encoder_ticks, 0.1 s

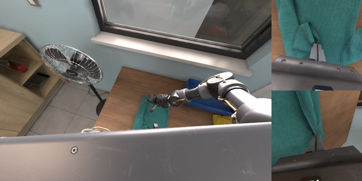R joints 53 26 -124 82 4 -23 -30, 465 -115 31, 39 44 -81, 29 78 56, 3. L joints 15 -5 -91 81 -25 -86 85, 186 -101 36, 22 0 -97, -51 -85 -12, 2. Torso joints 937. Base. Camera 115 -4 854, 48 -3 -88, -6 -100 0
2653,2343,637,2980,2098,1781,1708,3,2214,1992,1010,2969,1768,1073,3010,2,937,0,0,2048

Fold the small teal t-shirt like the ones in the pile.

2652,2343,637,2979,2098,1781,1708,22,2214,1992,1010,2968,1768,1074,3009,19,937,0,0,2048
